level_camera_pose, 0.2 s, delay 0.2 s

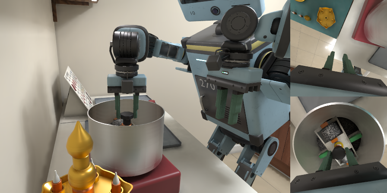R -52 232 593, 0 100 -1, 99 0 13, 40. L 198 181 459, -1 100 0, -46 0 89, 27. Base. Camera 1261, 1 28 96, 100 -2 0
R487558398500600499599500513040 L550545365499600500454500589027 B500500500

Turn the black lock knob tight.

R487558398499600499599501512055 L549545365
